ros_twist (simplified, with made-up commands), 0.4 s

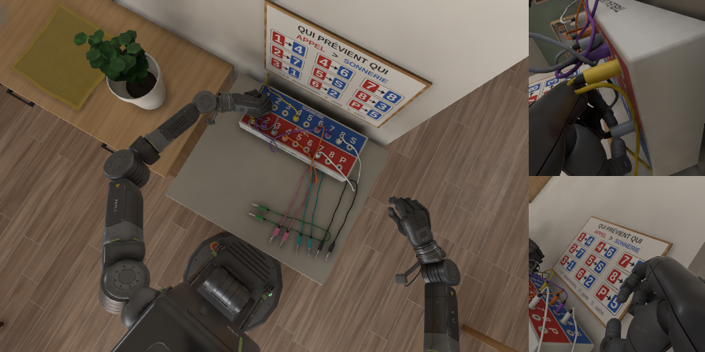R 611 -172 197, 33 72 -60, 25 55 80, 10, tips 17 29 106, 18 65 108, 6 43 74, -10 41 66, -21 39 60. L 674 338 84, 91 -2 -41, 1 100 0, 4, tips 18 -34 105, 18 -62 107, 7 -43 69, -10 -41 62, -21 -40 56. Base. Camera 339 71 1050, 12 10 -99, 64 -77 0

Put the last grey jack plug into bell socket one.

right_twist: {linear: {x: -0.001, y: 0.000, z: 0.001}, angular: {x: 0.00, y: 0.00, z: 0.00}}
right_gripper: {position: 0.011}
right_thumb: {thumb_x: 0.000, thumb_y: 0.000, thumb_z: 0.000}
right_index: {index_x: 0.000, index_y: 0.000, index_z: 0.000}
right_middle: {middle_x: 0.000, middle_y: 0.000, middle_z: 0.000}
right_ring: {ring_x: 0.000, ring_y: 0.000, ring_z: 0.000}
right_little: {little_x: 0.000, little_y: 0.000, little_z: 0.000}
left_twist: {linear: {x: -0.002, y: 0.000, z: 0.001}, angular: {x: -0.01, y: 0.00, z: 0.00}}
left_gripper: {position: 0.012}
left_thumb: {thumb_x: 0.001, thumb_y: 0.001, thumb_z: 0.000}
left_index: {index_x: 0.000, index_y: -0.004, index_z: 0.001}
left_middle: {middle_x: -0.003, middle_y: 0.000, middle_z: 0.010}
left_ring: {ring_x: 0.000, ring_y: 0.000, ring_z: 0.003}
left_little: {little_x: 0.000, little_y: 0.000, little_z: 0.004}
cmd_vel: {linear: {x: 0.000, y: 0.000}, angular: {z: 0.000}}
